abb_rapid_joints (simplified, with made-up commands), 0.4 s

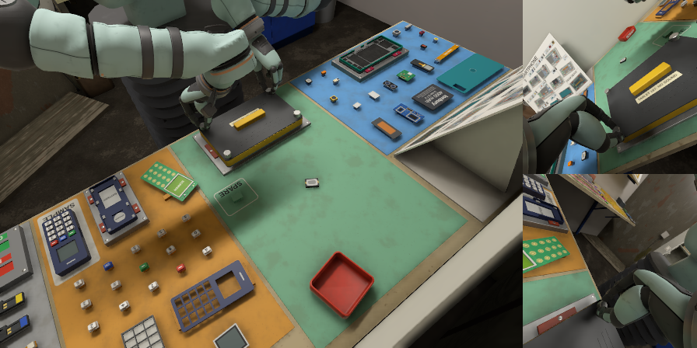R joints 86 32 -91 90 150 -115 -94, 373 -87 43, 0 0 -100, -91 -42 0, 3, tips 13 28 104, 16 49 105, 6 38 53. L joints 39 31 -57 130 67 -149 146, 375 92 43, 0 0 -100, -97 -26 0, 3, tips 15 -28 104, 13 -49 106, 6 -38 53. Torso joints 241. Base. Camera 866 -229 500, -53 29 -80, 57 81 -9
T_ROB_R: MoveAbsJ [86.0,31.9,-91.3,89.6,149.7,-115.0,-94.4], v10, fine, tool0;
T_ROB_R: g_MoveTo 2.9;
T_ROB_R: Set_thumb [13.3,27.8,103.9];
T_ROB_R: Set_index [16.0,48.6,105.5];
T_ROB_R: Set_middle [5.8,38.0,53.0];
T_ROB_L: MoveAbsJ [38.8,30.7,-57.2,130.2,67.3,-149.3,145.7], v10, fine, tool0;
T_ROB_L: g_MoveTo 2.6;
T_ROB_L: Set_thumb [15.1,-28.2,104.0];
T_ROB_L: Set_index [13.1,-49.1,105.7];
T_ROB_L: Set_middle [5.5,-37.6,52.6];
Set_torso [241.4];
Set_base [0.0,0.0,0.0];

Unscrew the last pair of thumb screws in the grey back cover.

T_ROB_R: MoveAbsJ [86.0,31.9,-91.3,89.6,149.5,-114.9,-94.4], v10, fine, tool0;
T_ROB_R: g_MoveTo 0.0;
T_ROB_R: Set_thumb [17.3,46.8,96.9];
T_ROB_R: Set_index [16.9,29.3,96.6];
T_ROB_R: Set_middle [5.7,37.5,53.6];
T_ROB_L: MoveAbsJ [38.9,30.4,-57.3,130.0,67.4,-149.5,145.7], v10, fine, tool0;
T_ROB_L: g_MoveTo 0.0;
T_ROB_L: Set_thumb [17.9,-46.2,97.1];
T_ROB_L: Set_index [17.1,-30.2,96.7];
T_ROB_L: Set_middle [5.5,-37.6,52.5];
Set_base [0.1,0.0,0.0];
